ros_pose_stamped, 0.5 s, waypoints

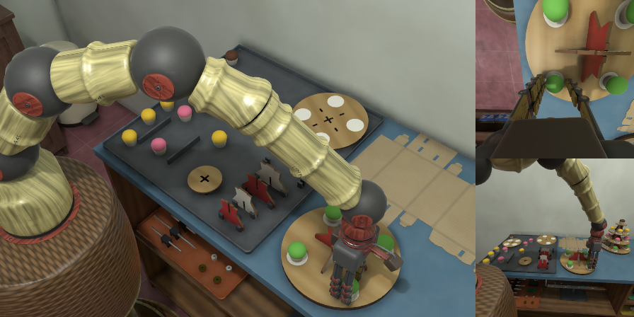R 392 -571 851, 0 0 -100, 100 8 0, 51. Base. Camera -144 -846 1899, 45 50 -74, 68 -73 -7
pose: {position: {x: 0.3916, y: -0.5706, z: 0.8515}, orientation: {x: -0.679, y: -0.734, z: 0.002, w: 0.001}}
gripper: {position: 0.0514}
base: {forward: 0.0000, left: 0.0000, turn_left: 0.000}

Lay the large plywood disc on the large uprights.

pose: {position: {x: 0.4022, y: -0.5569, z: 0.9410}, orientation: {x: -0.679, y: -0.734, z: 0.002, w: 0.000}}
gripper: {position: 0.0513}
base: {forward: 0.0001, left: 0.0000, turn_left: 0.000}
